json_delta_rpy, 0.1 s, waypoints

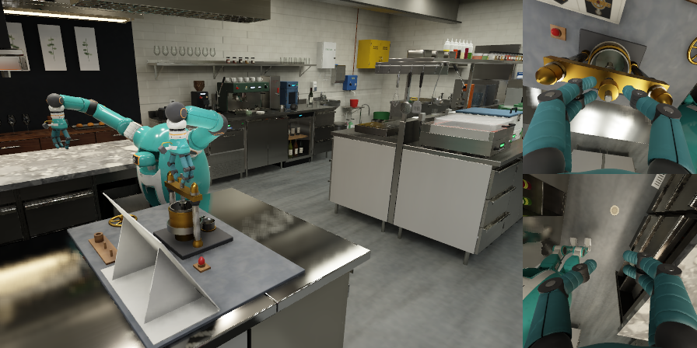R 364 -381 257, -1 -1 -100, 16 -99 0, 37, tips 0 -28 145, 12 26 147, -12 27 147. L 412 575 273, 0 0 -100, -7 -100 0, 36, tips 0 27 145, 12 -26 146, -12 -26 147. Base. Camera 1219 1501 658, -78 -55 -30, -58 82 0

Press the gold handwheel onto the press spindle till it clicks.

{"right": {"position": {"x": 0.2, "y": -1.1, "z": 0.5}, "thumb": {"thumb_x": 0.0, "thumb_y": -0.3, "thumb_z": -0.1}, "index": {"index_x": 0.0, "index_y": 0.1, "index_z": -0.1}, "middle": {"middle_x": 0.0, "middle_y": -0.1, "middle_z": 0.1}}, "left": {"position": {"x": -0.6, "y": -1.2, "z": 21.0}, "thumb": {"thumb_x": 0.0, "thumb_y": -0.2, "thumb_z": 0.0}, "index": {"index_x": 0.0, "index_y": 0.3, "index_z": 0.1}, "middle": {"middle_x": 0.0, "middle_y": 0.3, "middle_z": 0.0}}, "base": {"forward": 0.4, "left": -0.1, "turn_left": 0.0}}
